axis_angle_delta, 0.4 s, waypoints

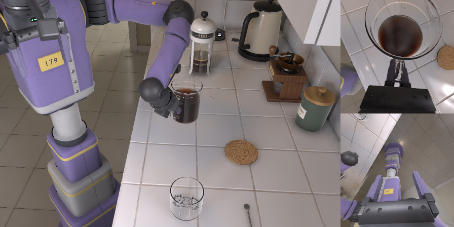R 325 -111 411, 0 0 -100, 0 -100 0, 68. L 296 233 98, -15 62 -77, 97 23 0, 8. Camera 805 -255 683, -56 51 -65, 67 74 1

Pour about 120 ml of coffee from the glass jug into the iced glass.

right position: 0.0 0.0 0.0
left position: 0.0 0.0 0.9; rotation: 0.98 0.20 -0.03 0.9; gripper: 0.0
